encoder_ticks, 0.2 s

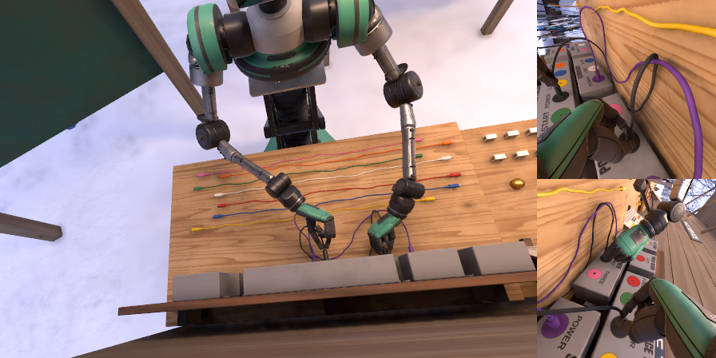R joints 41 16 -47 88 26 -29 -63, 637 45 157, 93 1 -37, 0 100 4, 0, tips 16 38 124, 17 55 126, 6 43 72, -10 40 64, -21 40 57. L joints 36 33 -29 73 72 -39 -113, 665 236 47, 82 13 -56, -5 99 16, 0, tips 14 -38 124, 16 -61 124, 7 -45 62, -10 -43 56, -22 -42 51. Torso joints 290. Base. Camera 750 26 1021, -37 -14 -92, 8 98 -18
2518,2232,1509,3045,2341,1722,1333,0,16,38,124,17,55,126,6,43,72,-10,40,64,-21,40,57,2452,2423,1715,2874,2865,1607,764,0,14,-38,124,16,-61,124,7,-45,62,-10,-43,56,-22,-42,51,290,0,0,2048

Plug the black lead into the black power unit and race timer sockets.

2519,2232,1508,3042,2343,1724,1333,0,16,50,120,19,42,121,6,43,69,-10,40,61,-20,39,55,2463,2418,1711,2864,2853,1602,783,1,18,-69,109,21,-33,110,7,-45,63,-10,-43,56,-21,-42,51,290,0,0,2048
